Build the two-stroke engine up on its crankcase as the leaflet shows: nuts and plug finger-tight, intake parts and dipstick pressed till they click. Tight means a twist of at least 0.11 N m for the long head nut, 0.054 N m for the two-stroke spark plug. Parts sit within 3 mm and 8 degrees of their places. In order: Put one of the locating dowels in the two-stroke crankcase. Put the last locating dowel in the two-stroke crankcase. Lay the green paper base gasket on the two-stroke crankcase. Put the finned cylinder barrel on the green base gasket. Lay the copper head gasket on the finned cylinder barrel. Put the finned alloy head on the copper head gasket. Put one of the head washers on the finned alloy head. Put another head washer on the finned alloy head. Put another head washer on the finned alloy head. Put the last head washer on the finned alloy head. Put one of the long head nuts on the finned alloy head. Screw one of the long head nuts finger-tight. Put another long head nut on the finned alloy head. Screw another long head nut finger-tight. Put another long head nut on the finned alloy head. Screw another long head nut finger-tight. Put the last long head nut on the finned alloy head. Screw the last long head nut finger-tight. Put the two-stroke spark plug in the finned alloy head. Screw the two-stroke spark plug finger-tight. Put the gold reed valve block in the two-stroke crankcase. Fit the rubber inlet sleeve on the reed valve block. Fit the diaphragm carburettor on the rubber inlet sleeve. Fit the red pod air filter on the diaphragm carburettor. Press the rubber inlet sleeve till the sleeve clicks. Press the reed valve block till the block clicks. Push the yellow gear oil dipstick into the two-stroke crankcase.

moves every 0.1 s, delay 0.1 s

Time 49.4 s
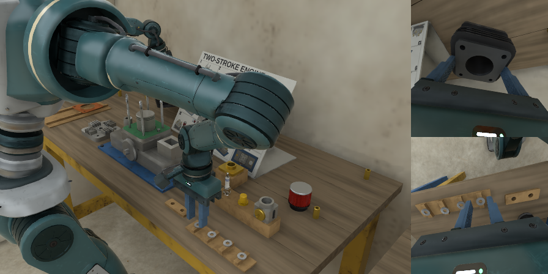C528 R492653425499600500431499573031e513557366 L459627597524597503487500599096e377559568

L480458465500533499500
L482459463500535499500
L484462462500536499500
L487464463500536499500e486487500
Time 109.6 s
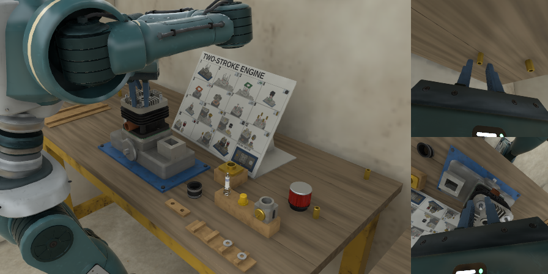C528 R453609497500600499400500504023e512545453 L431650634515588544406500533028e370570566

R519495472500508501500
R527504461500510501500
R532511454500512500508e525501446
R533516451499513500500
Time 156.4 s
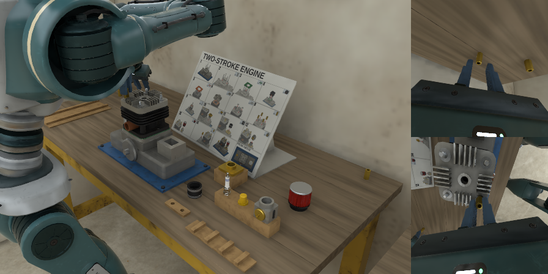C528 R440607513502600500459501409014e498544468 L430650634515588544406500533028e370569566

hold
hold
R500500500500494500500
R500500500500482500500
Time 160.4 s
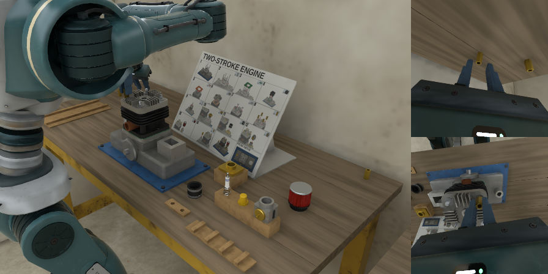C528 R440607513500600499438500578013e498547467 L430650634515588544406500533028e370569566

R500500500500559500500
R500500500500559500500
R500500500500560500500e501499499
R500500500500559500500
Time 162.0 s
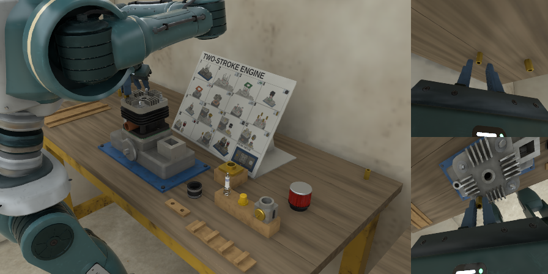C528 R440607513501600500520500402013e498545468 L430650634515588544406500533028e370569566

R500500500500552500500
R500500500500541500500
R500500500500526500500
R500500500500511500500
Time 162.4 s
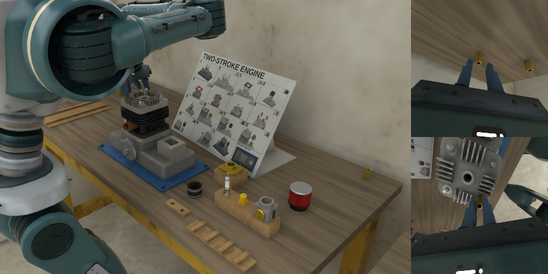C528 R440607513501600500463500407013e498545468 L430650634515588544406500533028e370569566

hold
hold
R500500500500500500514
R500500500500500500508
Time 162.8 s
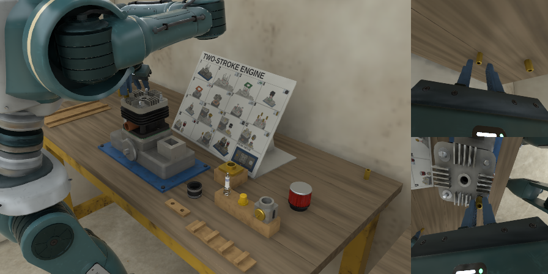C528 R440607513501600500458500409018e498545468 L430650634515588544406500533028e370569566

hold
hold
R500500500500498500500
R500500500500488500500
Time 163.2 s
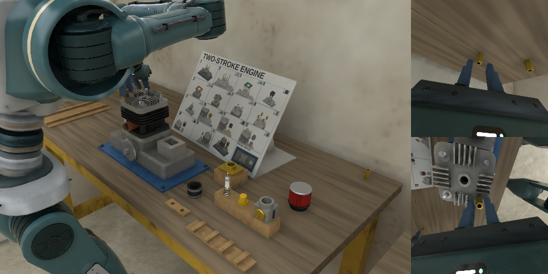C528 R440607513501600500459500409021e498545468 L430650634515588544406500533028e370569566

R500500500500475500500
R500500500500460500500e501498499
R500500500500448500500
R500500500500442500500
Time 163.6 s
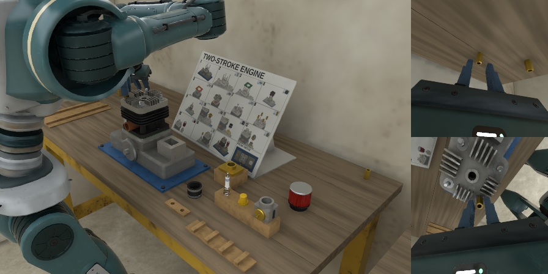C528 R440607513501600500513500401021e498545468 L430650634515588544406499533028e370569566

R500500500500441500500
R500500500500441500500e500499500
R500500500500441500500
R500500500500441500500
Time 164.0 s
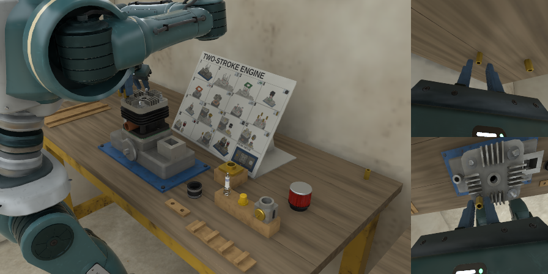C528 R440607513501600501585500447021e498545467 L430649634515588544406500533028e370569566

R500500500500441500500
R500500500500441500500e501500499
R500500500500441500500
R500500500500442500500
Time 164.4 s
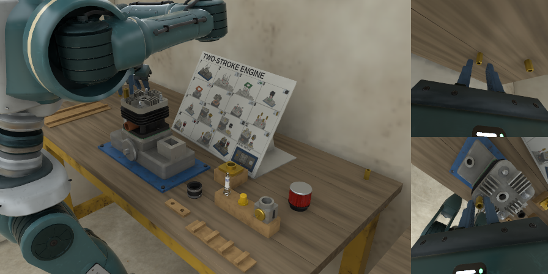C528 R440607513500600501595500531021e499546467 L430650634515588544406499533028e370569566

R500500500500441500500
R500500500500442500500e500499500
R500500500500441500500
R500500500500441500500
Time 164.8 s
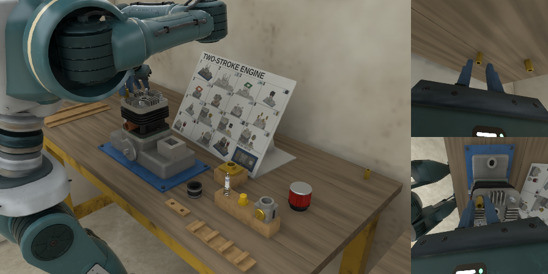C528 R440607513499600500538500592021e499547467 L430649634515588544406500533028e370569566

R500500500500441500500
R500500500501441500500e500498500
R500500500501441500500
R500500500500441500500
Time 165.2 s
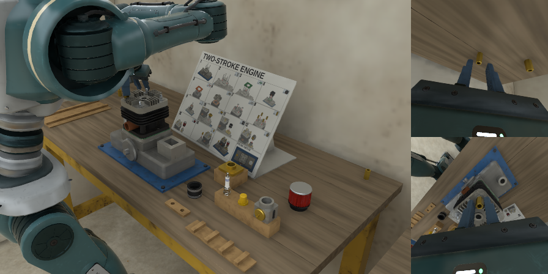C528 R440607513499600499453500588021e499547467 L430649634515588544406500533028e370569566

R500500500500441500500
R500500500500441500500
R500500500500443500500e498499501
R500500500500453500500
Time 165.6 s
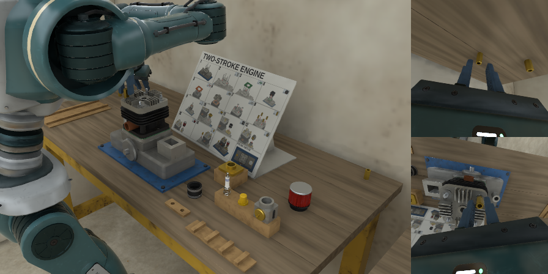C528 R440607513500600499403501522021e498547468 L430650634515588544406500533028e370569566

R500500500501466500479
R500500500501482500500
R500500500500494500500
hold
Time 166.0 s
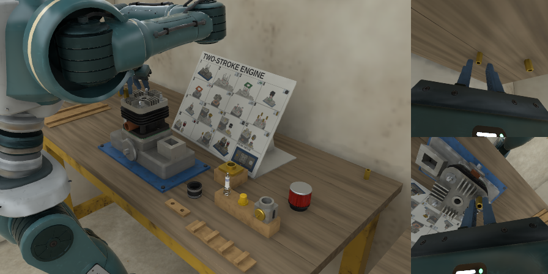C528 R440607513501600499400501490014e498548468 L430649634515588544406500533028e370569566

R500500500500502500500
R500500500500512500500
R500500500500525500500
R500500500500540500500e500497500
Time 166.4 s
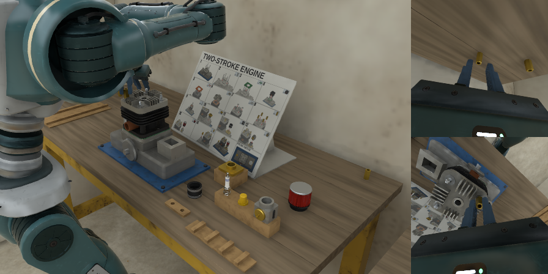C528 R440607513501600499400501508013e498548468 L430650634515588544406500533028e370569566

R500500500500552500500
R500500500500556500500
R500500500500557500500e500500500
R500500500500558500500
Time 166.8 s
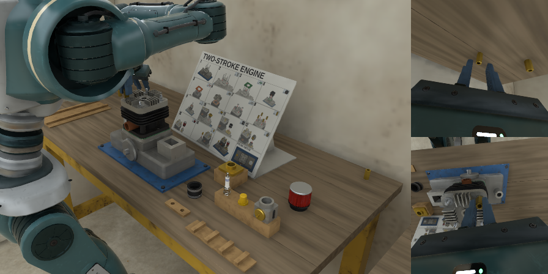C528 R440607513500600499437500578013e498547467 L430650634515588544406500533028e370569566

R500500500500557500500
R500500500500558500500e501498499
R500500500500557500500
R500500500500557500500
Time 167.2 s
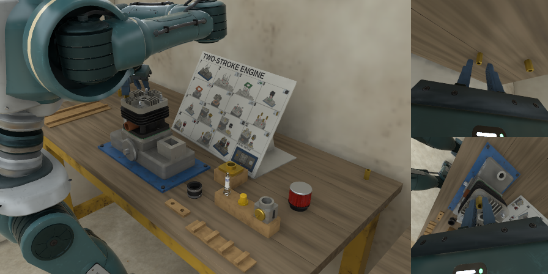C528 R440607513500600500516500599013e499547467 L430650634515588544406500533028e370569566

R500500500500558500500e500499500
R500500500500558500500
R500500500500558500500e500498500
R500500500500558500500
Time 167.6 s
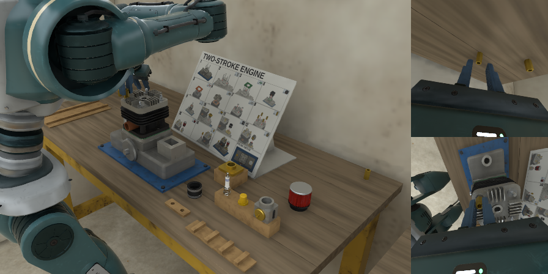C528 R440607513500600501586500552013e499546467 L430650634515588544406500533028e370569566

R500500500500557500500e501497499
R500500500500558500500
R500500500500559500500
R500500500500558500500e500498500
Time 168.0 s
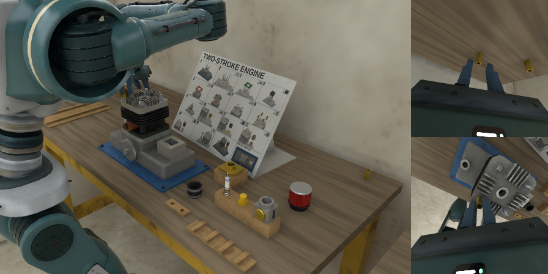C528 R440607513501600501595500470013e498546467 L430650634515588544406500533028e370569566

R500500500500558500500
R500500500500558500500
R500500500500556500500
R500500500500547500500e500498500
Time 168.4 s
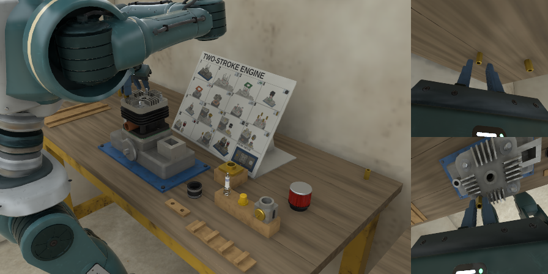C528 R440607513501600500541500409014e498546468 L430650634515588544406500533028e370569566

R500500500500534500500
R500500500500519500500
hold
hold
